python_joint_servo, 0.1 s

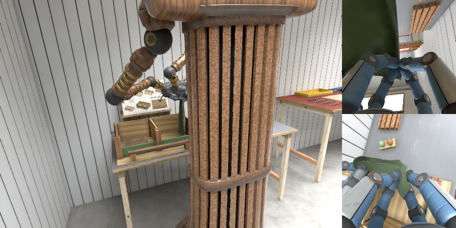R joints 7 97 -120 118 71 -101 -28, 551 -63 361, 39 -54 -75, -64 43 -64, 1, tips 0 -10 180, 12 3 181, 1 10 183, -11 -4 181. L joints 44 51 -85 96 98 -56 -111, 662 -70 359, -2 -86 -50, 83 27 -50, 5, tips 0 13 174, 13 1 173, 0 -11 172, -10 5 172. Torso joints 536. Base. Camera -782 474 683, 91 -28 -30, -31 -95 -7
right.servo_j([0.119, 1.691, -2.099, 2.061, 1.247, -1.757, -0.485])
right.gripper.move(0.001)
right.move_thumb(0.000, -0.010, 0.180)
right.move_index(0.012, 0.003, 0.181)
right.move_middle(0.001, 0.010, 0.183)
right.move_ring(-0.011, -0.004, 0.181)
left.servo_j([0.771, 0.895, -1.489, 1.675, 1.703, -0.983, -1.933])
left.gripper.move(0.005)
left.move_thumb(0.000, 0.013, 0.174)
left.move_index(0.013, 0.001, 0.173)
left.move_middle(0.000, -0.011, 0.172)
left.move_ring(-0.010, 0.005, 0.172)
torso.move(0.536)
base.move(0.000, 0.000, 0.000)

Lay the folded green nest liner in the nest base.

right.servo_j([0.121, 1.686, -2.105, 2.058, 1.240, -1.754, -0.487])
right.gripper.move(0.000)
right.move_thumb(0.000, 0.023, 0.155)
right.move_index(-0.037, 0.000, 0.139)
right.move_middle(0.000, -0.041, 0.139)
right.move_ring(0.037, 0.000, 0.139)
left.servo_j([0.766, 0.891, -1.488, 1.667, 1.703, -0.981, -1.938])
left.gripper.move(0.000)
left.move_thumb(0.000, -0.007, 0.160)
left.move_index(-0.018, 0.000, 0.150)
left.move_middle(0.000, 0.018, 0.149)
left.move_ring(0.017, 0.000, 0.150)
